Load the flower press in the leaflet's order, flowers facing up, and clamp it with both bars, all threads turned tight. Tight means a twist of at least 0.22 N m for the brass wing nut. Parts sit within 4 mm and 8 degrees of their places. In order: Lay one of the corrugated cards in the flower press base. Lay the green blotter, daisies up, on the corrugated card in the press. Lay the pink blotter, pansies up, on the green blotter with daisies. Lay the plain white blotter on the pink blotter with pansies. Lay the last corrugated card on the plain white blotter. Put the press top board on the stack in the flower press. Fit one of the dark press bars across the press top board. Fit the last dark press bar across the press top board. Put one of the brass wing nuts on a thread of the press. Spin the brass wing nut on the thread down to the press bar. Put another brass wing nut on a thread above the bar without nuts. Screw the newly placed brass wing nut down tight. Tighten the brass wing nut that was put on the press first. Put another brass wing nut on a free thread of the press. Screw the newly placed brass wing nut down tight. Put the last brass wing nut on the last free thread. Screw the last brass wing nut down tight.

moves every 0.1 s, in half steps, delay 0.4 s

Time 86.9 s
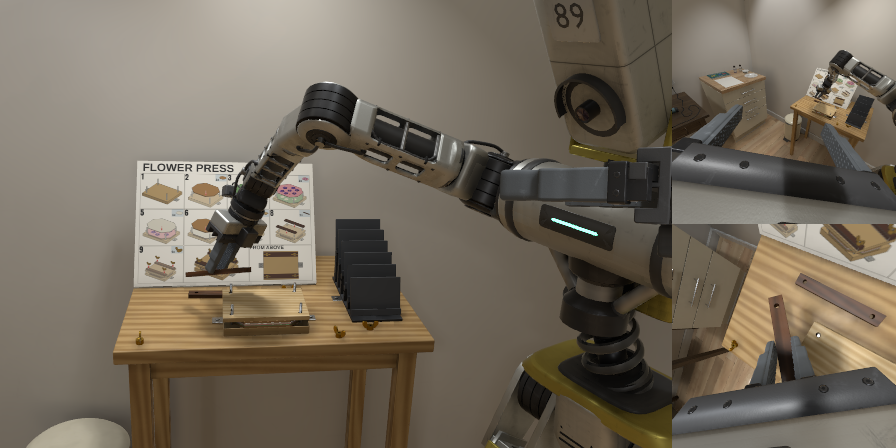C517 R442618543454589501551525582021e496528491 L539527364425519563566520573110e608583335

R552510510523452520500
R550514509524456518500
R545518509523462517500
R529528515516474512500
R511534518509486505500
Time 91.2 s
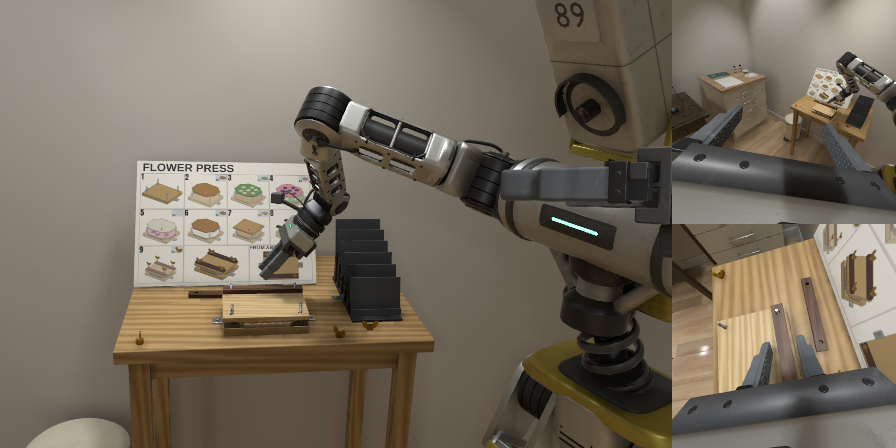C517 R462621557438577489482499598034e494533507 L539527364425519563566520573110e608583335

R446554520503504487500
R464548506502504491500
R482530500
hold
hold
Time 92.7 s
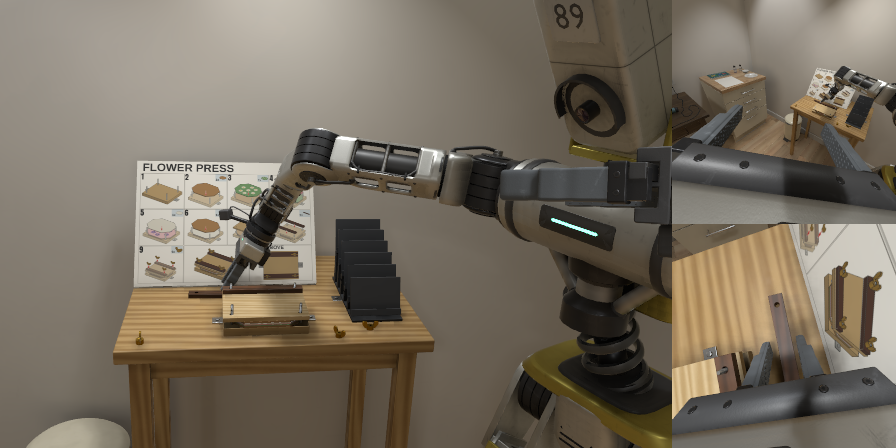C517 R441641568450587493486500599034e492554516 L539527364425519563566520573110e608583335

hold
R498500499500500500466
hold
R500500500
hold
hold
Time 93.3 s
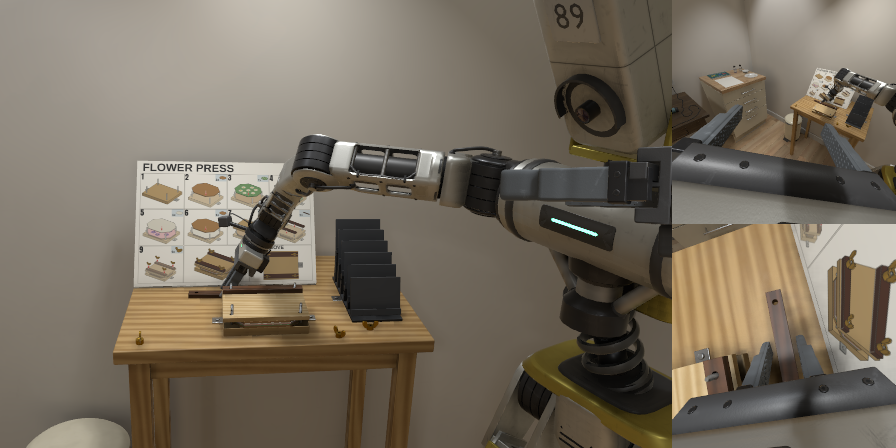C517 R440643568450587493486500599030e492555517 L539527364425519563566520573110e608583335

hold
R500478500
R500456500
R508434494503498500500
R519420487507496498500
R531414476510496501500
R541420464509496502500
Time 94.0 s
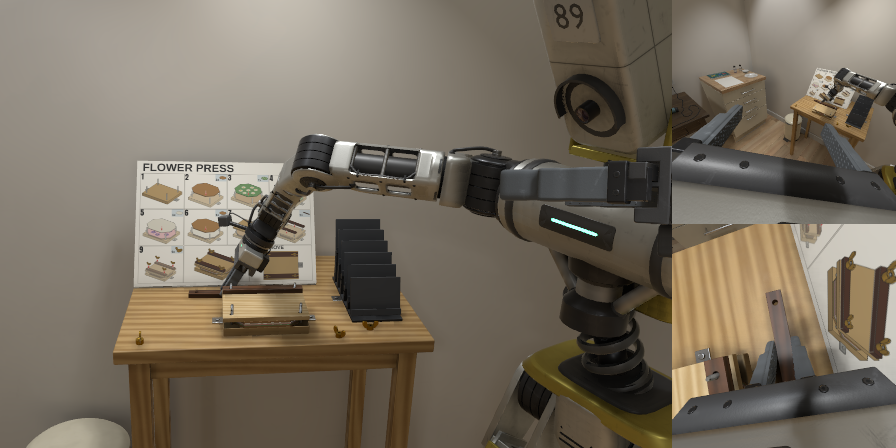C517 R440640568450586493486500599021e492552516 L539527364425519563566520573110e608583335

R551444444
R558472423496498499500
R561496413493498499500e515458442
R560508412491498498500e517466449
R558516418493498496500e515478455
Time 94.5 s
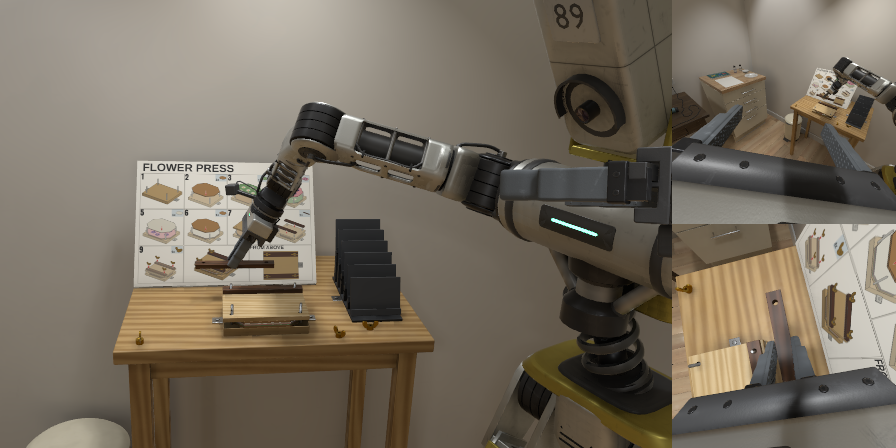C517 R448620562450586498483493598021e493535501 L539527364425519563566520573110e608583335

R550522427493496496500
R533530446
R516534466
R505524485
hold
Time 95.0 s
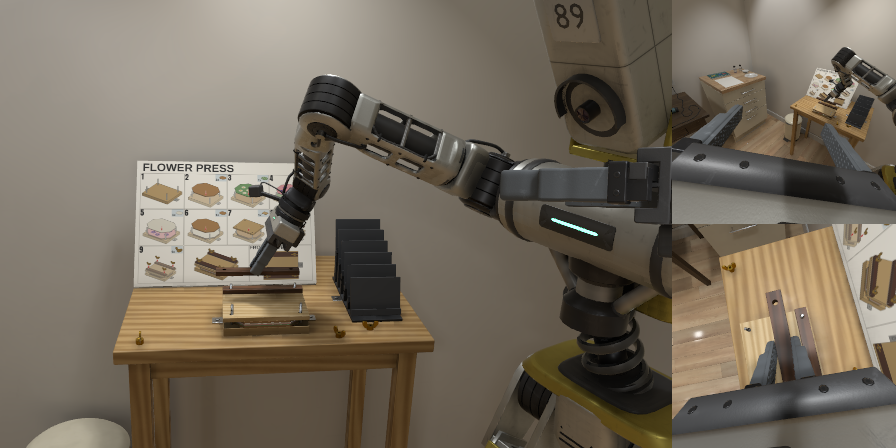C517 R463620540451587492482499598021e497528487 L539527364425519563566520573110e608583335

hold
R500500500
R500500497
R502504489
R503506481
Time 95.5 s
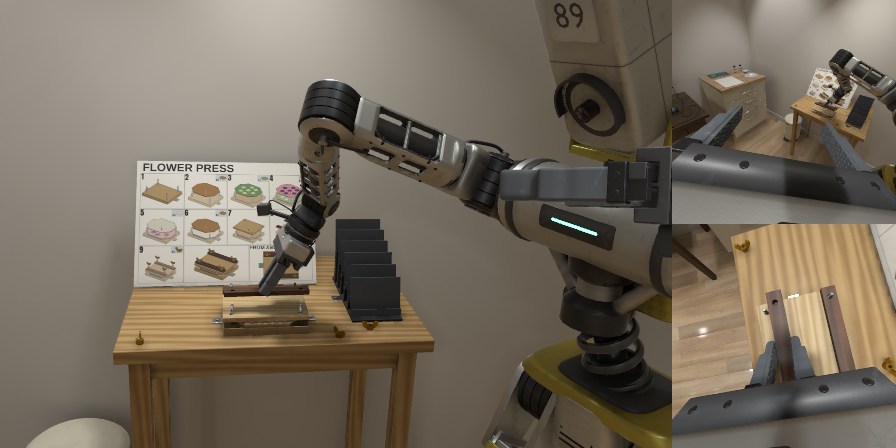C517 R466625534451587490481500598021e496530485 L539527364425519563566520573110e608583335

R502508476502502501500
R504508474
R503506484
hold
hold
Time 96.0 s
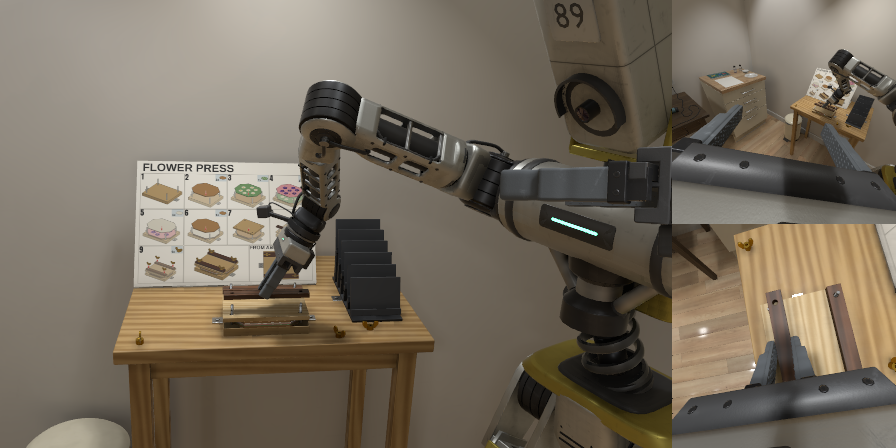C517 R467627529451587491481499598021e497530482 L539527364425519563566520573110e608583335

hold
R500500500
R498504499
R498508499499500502500e498502509
R500512500e495506512
R502516501e493510508
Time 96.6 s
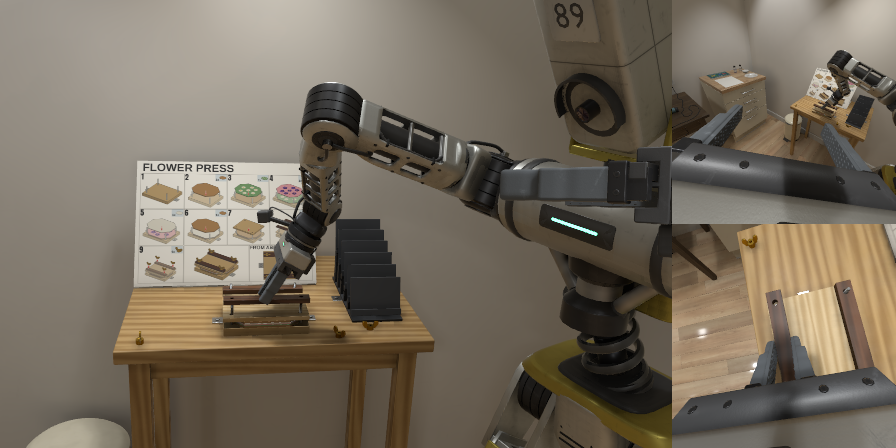C517 R467627528451587491481499598021e497530480 L539527364425519563566520573110e608583335

R500520500
R498520499
R500516500
hold
R500502500
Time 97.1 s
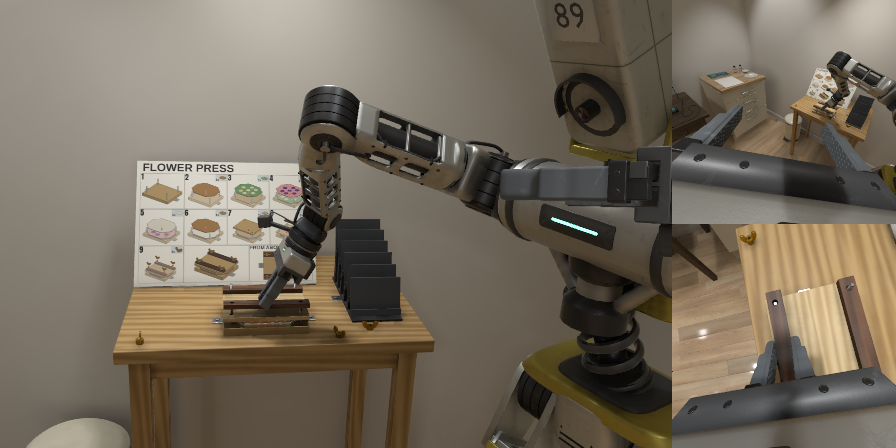C517 R467631528450586491481500598021e496533482 L539527364425519563566520573110e608583335

hold
hold
R500500500500500500513
hold
hold
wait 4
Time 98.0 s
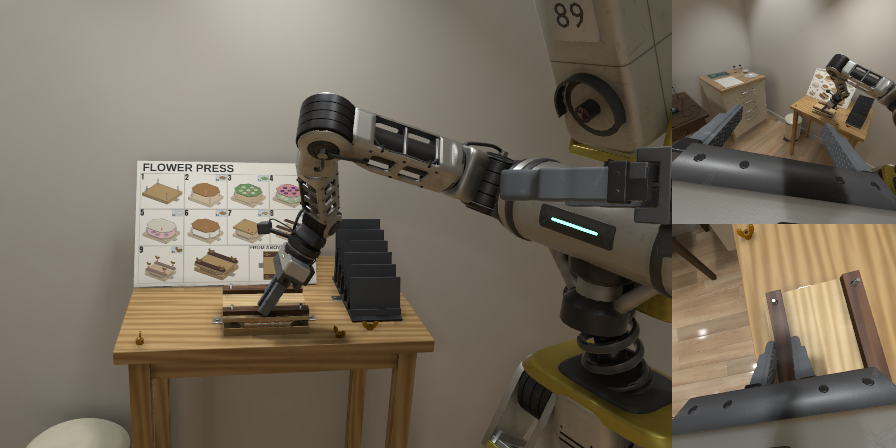C517 R467633528450586491481500598021e495535482 L539527364425519563566520573110e608583335

hold
R504478501
R507452501
R494434498498498499500e523448491
R472436492e525450490
R436462482498496499500e515476489
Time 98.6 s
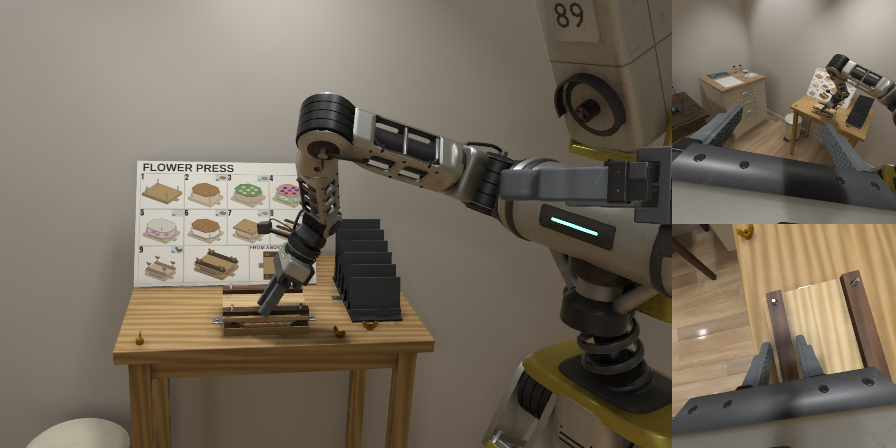C517 R467632528450586491481500598034e496533482 L539527364425519563566520573110e608583335

R406490472500494500500e501506490
R390508466e491526492
R389516463499498504514e487536494
R391524461499500510500e483544498
R394530461500502513500e482550500
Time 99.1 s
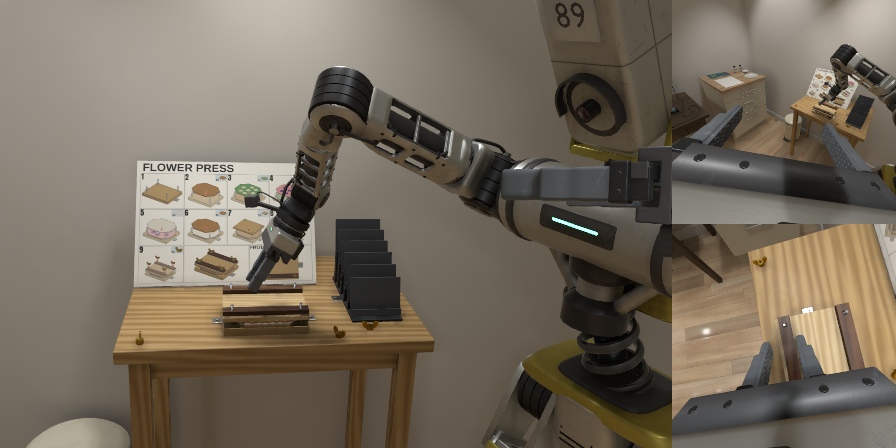C517 R455620525451587488478501598034e500526479 L539527364425519563566520573110e608583335

R396532461498502514500
R404532465496502517500e483572496
R421528472497502516500e485570495
R443522477497502513500e491552498
R468510488e497530497
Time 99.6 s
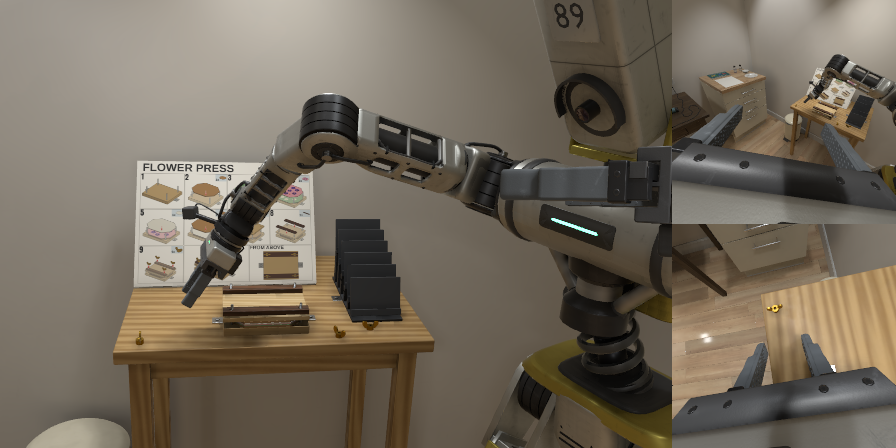C517 R426626515445583488478500598048e495537478 L539527364425519563566520573110e608583335

R490504497
hold
hold
R494520498500498503500
R488538495500496503500e495540506
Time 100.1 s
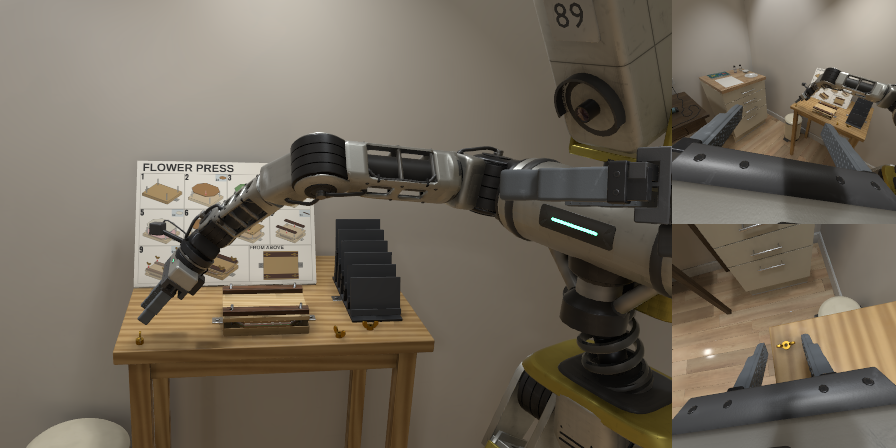C517 R413630510438577487479500598048e493549477 L539527364425519563566520573110e608583335

R487544497e496552502
R490536497500498500500e500546500
R493532496e498536506
R494528498e497526510
R497520500e498514509
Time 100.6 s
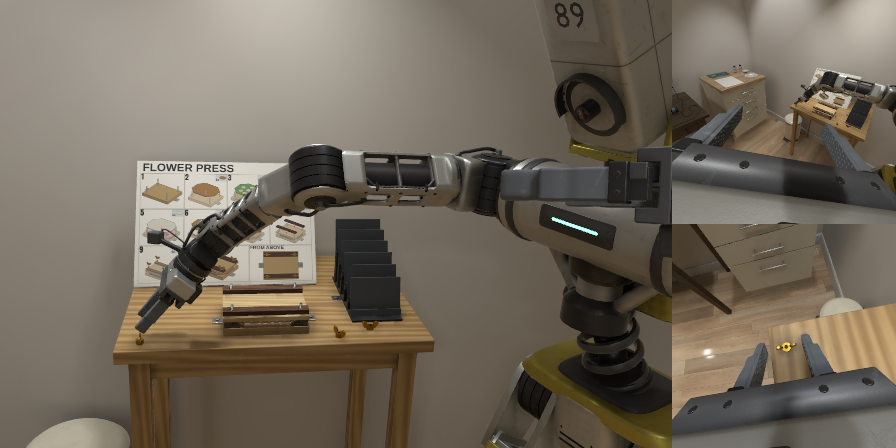C517 R412637509437576486478500597048e493556478 L539527364425519563566520573110e608583335

hold
hold
hold
R500498500500500500460
R500498500500500500460
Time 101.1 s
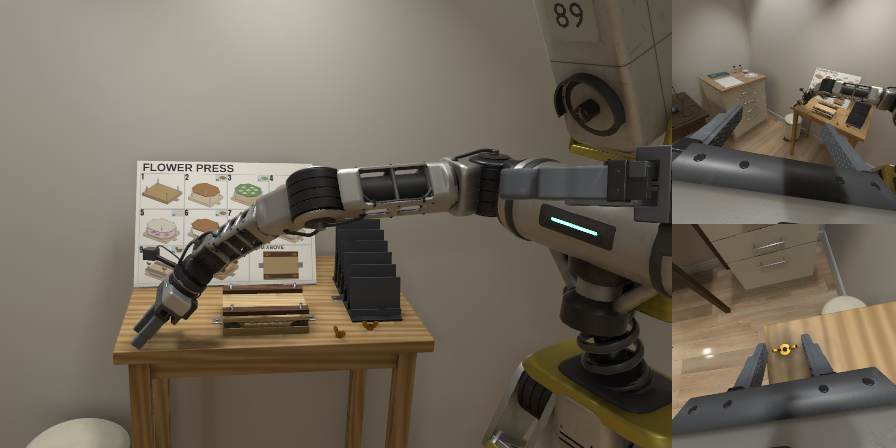C517 R410643509437576485477500597048e493561479 L539527364425519563566520573110e608583335

R500500500500500500466
hold
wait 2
R504478501
R512456505
R521438515500496500500
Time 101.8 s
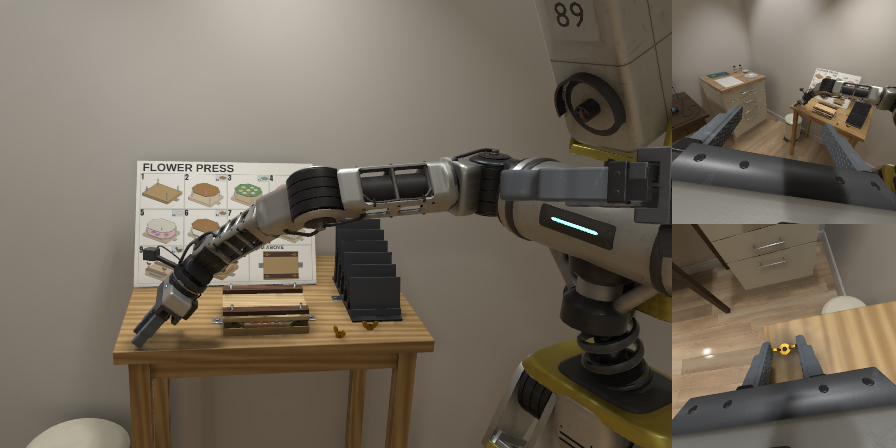C517 R410642509437576485477500597033e493561479 L539527364425519563566520573110e608583335

R532438530500492497500
R544450553498488496500
R554466575500484494500e492470540
R562476585498482496500e489478556
R565476584498482499500e491480556
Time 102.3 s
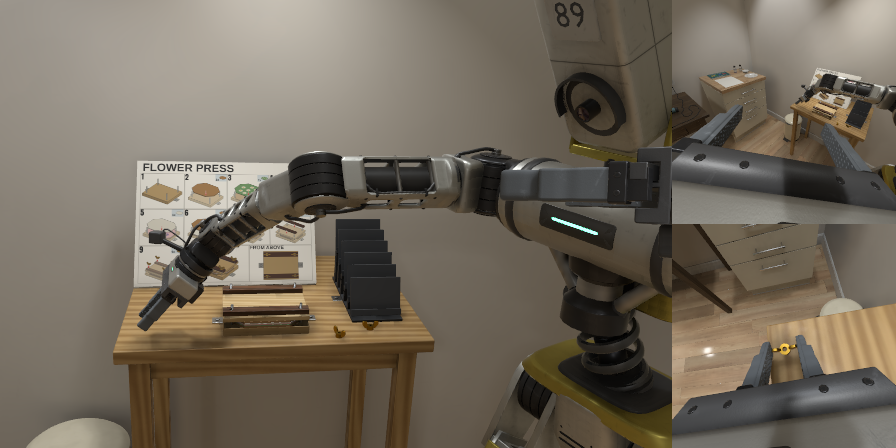C517 R415631512438577484474500597033e493553477 L539527364425519563566520573110e608583335

R566474580500484500500e493482557
R567474579500484500500
R570474578500486500500
R570476576499486502500
R566480567499488504500
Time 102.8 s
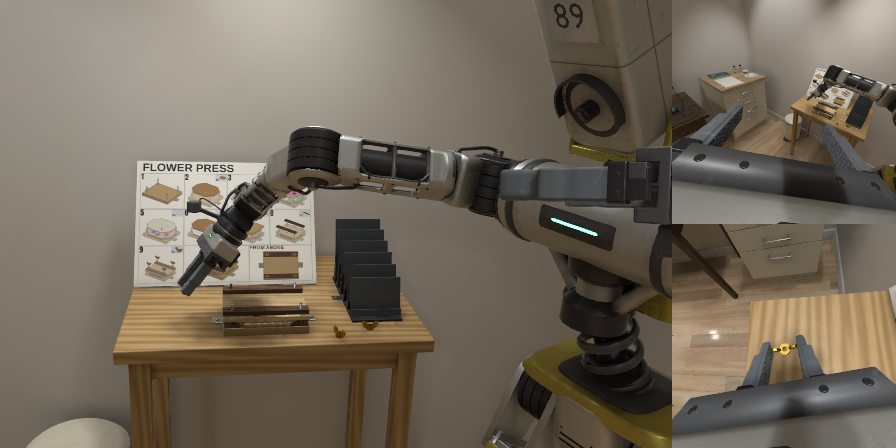C517 R431623533443578474460501592033e491546490 L539527364425519563566520573110e608583335

R558490558500490503500
R532512533500494503500
R506532511
R496526499
hold
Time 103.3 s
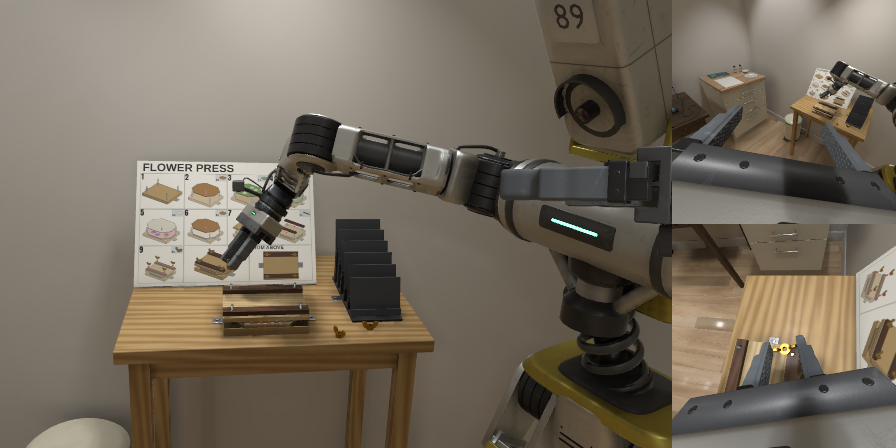C517 R449618552445577467450501586033e491544505 L539527364425519563566520573110e608583335

R500500500
hold
R497504497
R488512492501500498500
R478520486
R481520489
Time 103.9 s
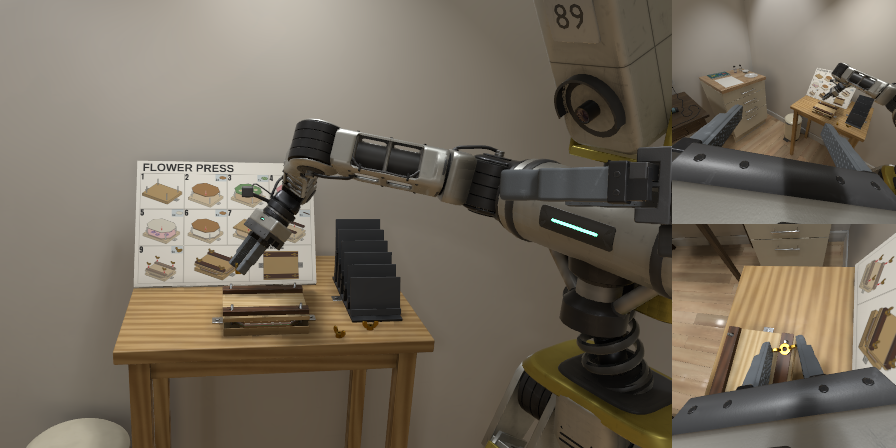C517 R450622553444576467449500586033e491547508 L539527364425519563566520573110e608583335

R490514494
R497508497
R500506500
R500506500
R500506500
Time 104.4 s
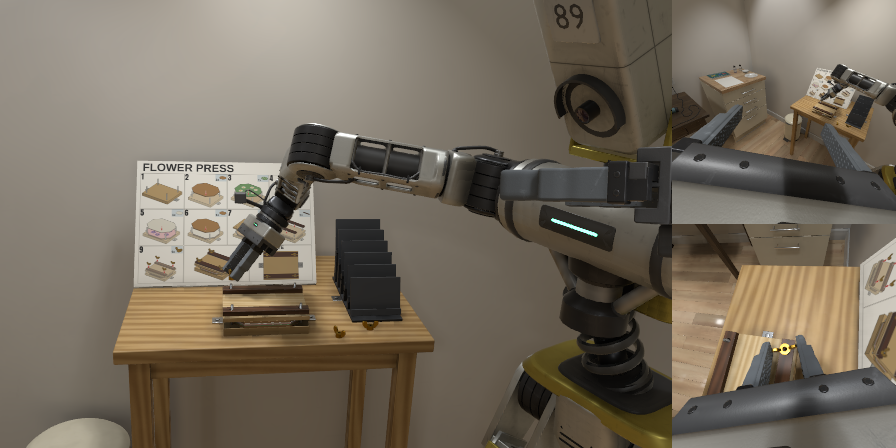C517 R446626551445577467449500586033e490549507 L539527364425519563566520573110e608583335

R500506500
R500506500
R500510500
R500508500
R500504500
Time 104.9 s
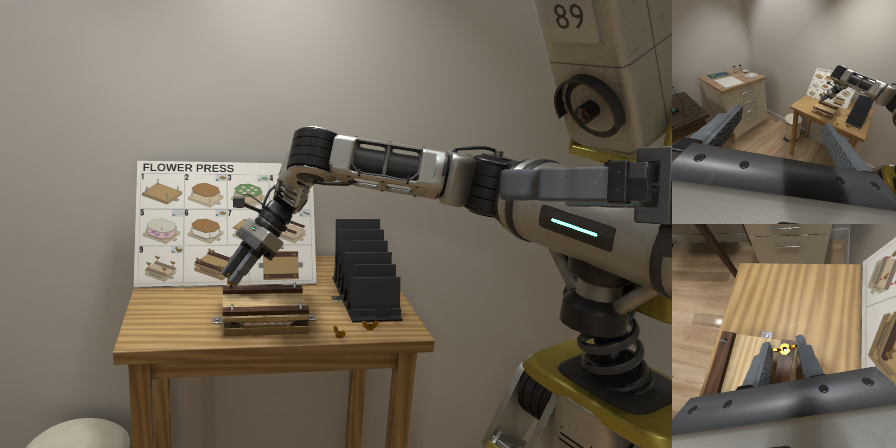C517 R446627550445577467449500586033e490550507 L539527364425519563566520573110e608583335

hold
hold
R499502502500500500512
hold
hold
hold
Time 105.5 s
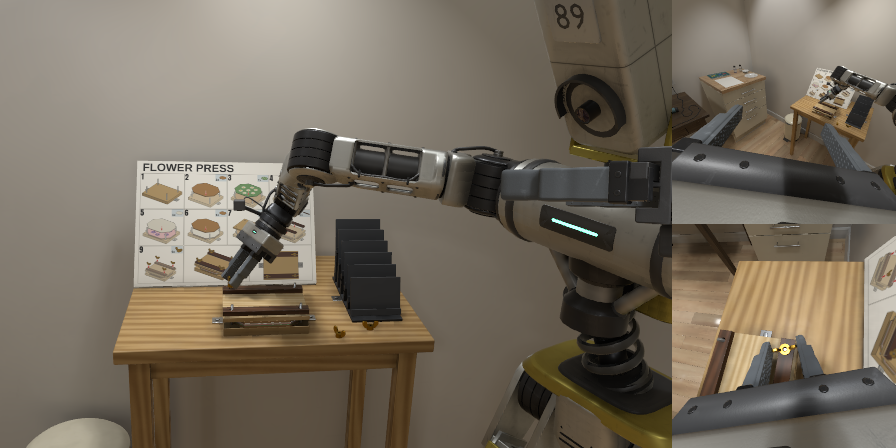C517 R446629550445577467449500586033e490551507 L539527364425519563566520573110e608583335

R501500498505500494500
R503500500514500480500
R502500501519500472500
R502498501520500467500
R502498501520500467500
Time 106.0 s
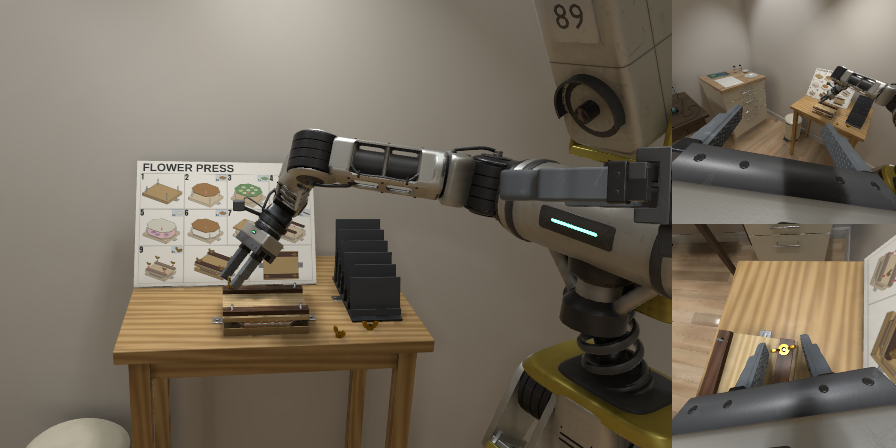C517 R446629551446578468449500586045e490551507 L539527364425519563566520573110e608583335

R502500501520500467500
R503500500519500469500
R503500500519500469500
R503500500520500467500
R503500503520500467500
